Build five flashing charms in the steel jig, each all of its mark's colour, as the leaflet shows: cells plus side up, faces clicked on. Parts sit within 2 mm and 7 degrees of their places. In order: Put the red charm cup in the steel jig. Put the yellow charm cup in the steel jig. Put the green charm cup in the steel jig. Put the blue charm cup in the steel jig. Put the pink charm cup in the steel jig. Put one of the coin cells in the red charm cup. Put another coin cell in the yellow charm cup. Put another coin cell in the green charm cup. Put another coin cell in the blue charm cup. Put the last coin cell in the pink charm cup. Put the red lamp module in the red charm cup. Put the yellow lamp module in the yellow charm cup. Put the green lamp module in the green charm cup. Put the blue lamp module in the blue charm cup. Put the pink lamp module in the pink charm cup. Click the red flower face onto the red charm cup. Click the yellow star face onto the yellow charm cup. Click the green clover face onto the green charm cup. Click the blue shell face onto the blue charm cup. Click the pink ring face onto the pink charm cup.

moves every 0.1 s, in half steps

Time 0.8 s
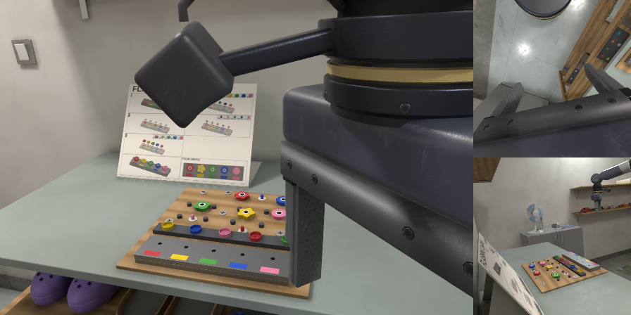C521 R514547282499600501458499591110e437463258

B527494561
B530493567
B532493572
B534492578
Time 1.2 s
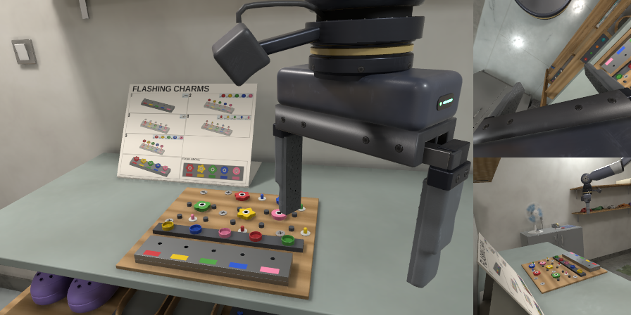C521 R517547310499600500438499578110e446463268

B535492579
B536492580
B536493580
B535493579
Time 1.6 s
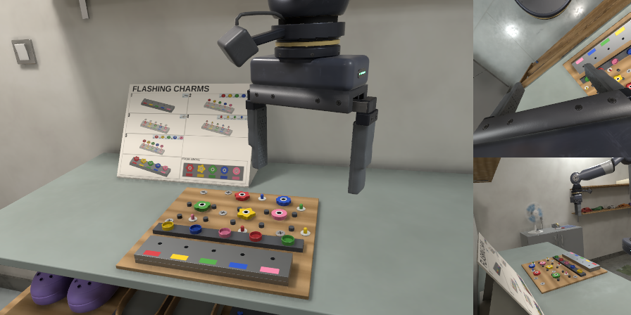C521 R514547341499600500421499561110e455463282

B533493576
B533493574
B531493569
B528493563
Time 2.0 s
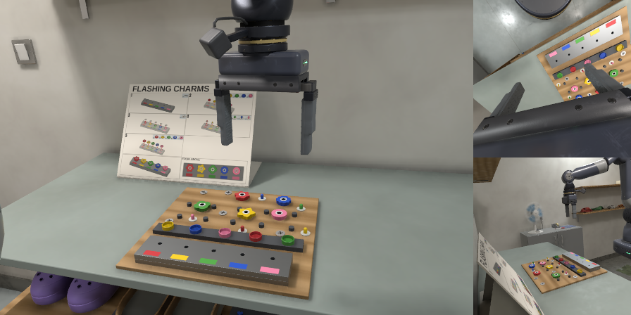C521 R505547363499600500411499545110e460463296

B525494557
B521495548
B517496539
B514496532
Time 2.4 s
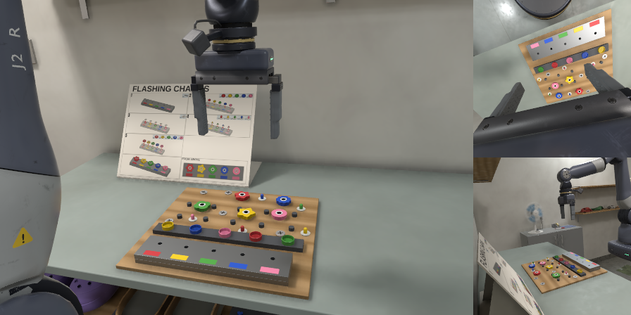C521 R495547381499600500404499530110e461463306

B510497522
B505498512
hold
hold
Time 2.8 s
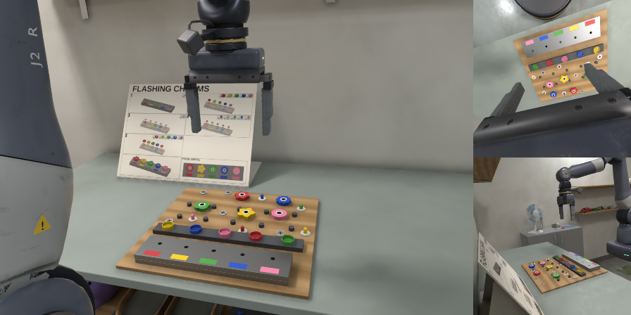C521 R493547384499600500404499527110e461463309

hold
hold
R505516503500500500460
R510532510500500500460
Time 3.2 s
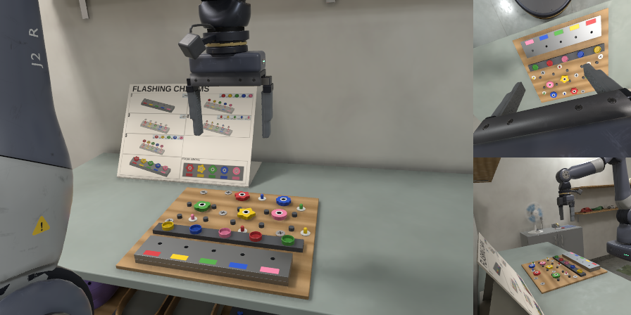C521 R494549384499600500404499527102e461463310

R514546514500500500460
R516556516500500500460
R518568516500500500460
R521576519500500500460
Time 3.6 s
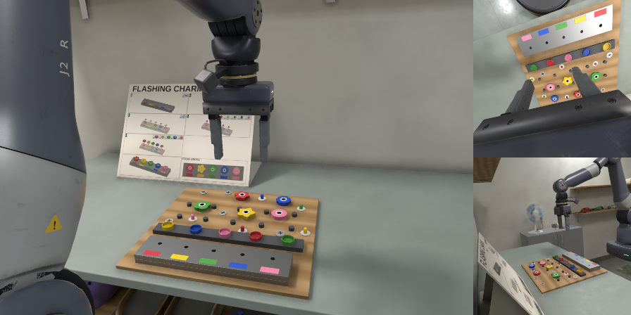C521 R497563388499600499404499527066e465465318

R519582520502500499464
R518584519
R516586516
R513588513
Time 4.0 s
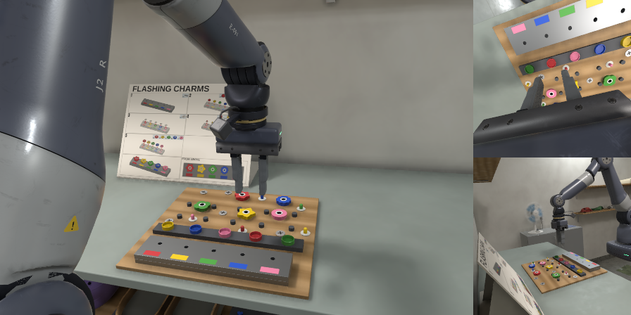C521 R501582392499600500404500527035e471471329

R510582510
R508572506
R505558503
R501542502
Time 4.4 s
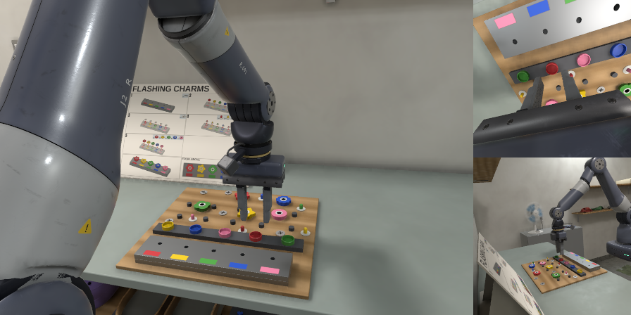C521 R502597394500600500404500527035e476478338

R499520498
hold
R500498497
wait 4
R500498497
hold
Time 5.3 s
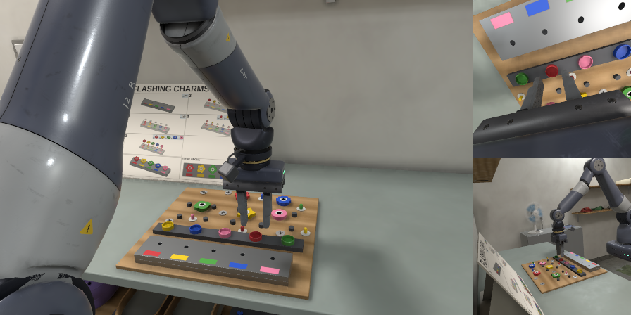C521 R502598393500600500404500527035e477479340

hold
hold
R499518498
R497538497
R499536496
